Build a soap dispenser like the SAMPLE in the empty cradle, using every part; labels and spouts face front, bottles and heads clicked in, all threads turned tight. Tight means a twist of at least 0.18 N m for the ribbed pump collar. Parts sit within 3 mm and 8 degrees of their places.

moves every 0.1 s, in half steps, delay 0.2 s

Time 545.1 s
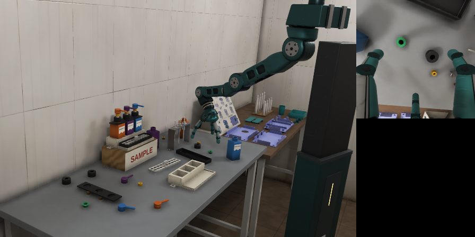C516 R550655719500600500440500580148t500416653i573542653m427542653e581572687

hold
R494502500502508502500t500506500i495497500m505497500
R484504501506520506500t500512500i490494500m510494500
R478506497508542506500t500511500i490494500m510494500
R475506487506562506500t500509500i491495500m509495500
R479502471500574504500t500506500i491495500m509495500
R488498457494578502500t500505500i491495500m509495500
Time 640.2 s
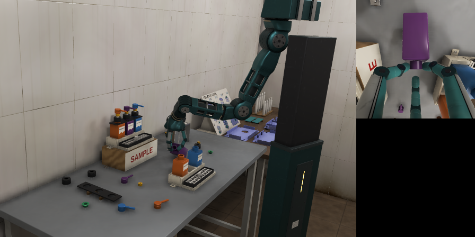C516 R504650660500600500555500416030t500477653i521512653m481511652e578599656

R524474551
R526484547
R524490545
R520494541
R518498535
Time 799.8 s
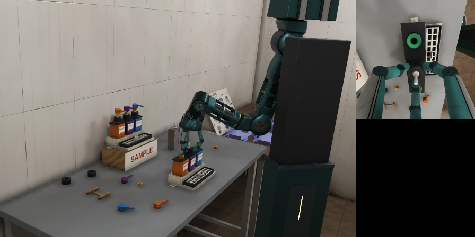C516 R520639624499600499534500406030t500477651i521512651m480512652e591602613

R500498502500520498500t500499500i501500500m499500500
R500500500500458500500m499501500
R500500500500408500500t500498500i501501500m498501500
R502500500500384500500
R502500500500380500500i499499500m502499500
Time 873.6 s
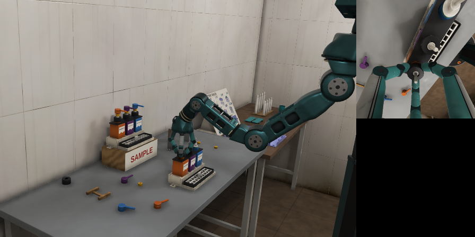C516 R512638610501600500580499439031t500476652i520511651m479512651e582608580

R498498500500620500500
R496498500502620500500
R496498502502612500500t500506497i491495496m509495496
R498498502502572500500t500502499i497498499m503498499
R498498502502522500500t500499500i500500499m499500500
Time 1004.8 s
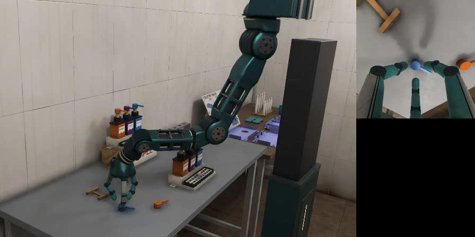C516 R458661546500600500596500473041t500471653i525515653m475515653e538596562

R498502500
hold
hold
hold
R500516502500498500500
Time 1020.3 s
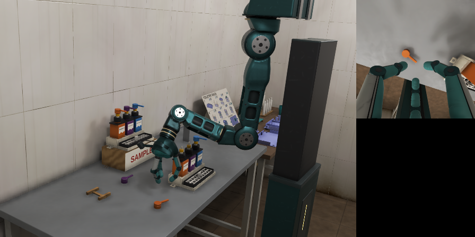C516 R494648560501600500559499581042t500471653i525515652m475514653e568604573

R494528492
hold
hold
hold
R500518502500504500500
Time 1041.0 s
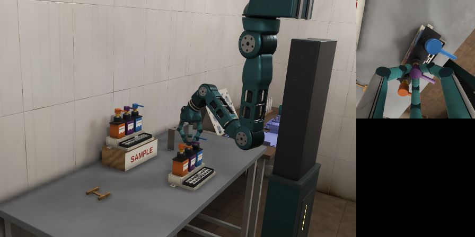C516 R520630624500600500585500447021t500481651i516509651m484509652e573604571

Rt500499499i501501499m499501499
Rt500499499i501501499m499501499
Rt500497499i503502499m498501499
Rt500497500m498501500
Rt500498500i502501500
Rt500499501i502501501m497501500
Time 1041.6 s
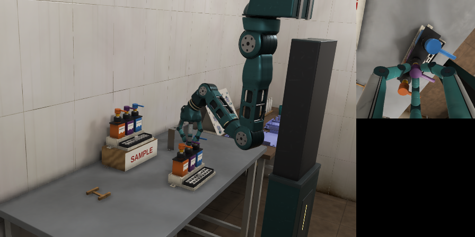C516 R520630624500600500585500448028t500478651i519511651m480511652e573604571

Rt500498501
Ri502501501m498501500
Rt500498501
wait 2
R500484500
R502466500
R504438498
R506418498t500497500i503502501m497502501
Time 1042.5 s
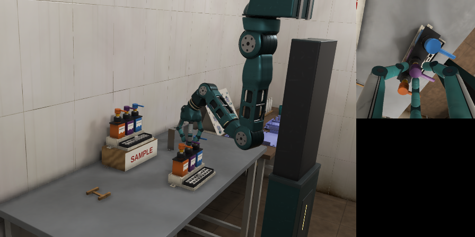C516 R520628624500600500585500448036t500473653i523513652m477513652e572604572

R506424498t500492500i508504501m492504501
R506446498t500486500i512507500m488507500
R504472500t500486500i512507500m488507500
R502490500
hold
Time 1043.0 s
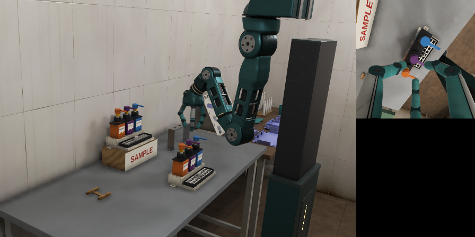C516 R522611624500600501585500448051t500466653i529517653m471517653e565603581

hold
hold
hold
hold
hold
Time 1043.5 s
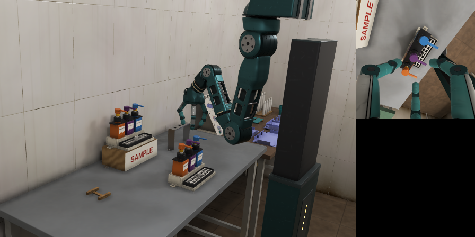C516 R522610624500600500585500448069t500456653i537521653m463521653e564603582

hold
hold
hold
hold
hold
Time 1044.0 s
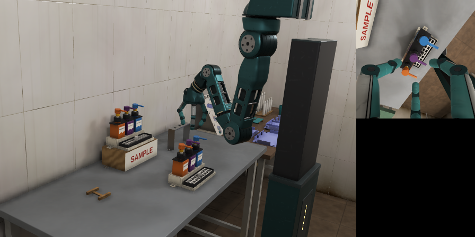C516 R522610624500600500585500448069t500456653i537521653m463521653e564603582

done
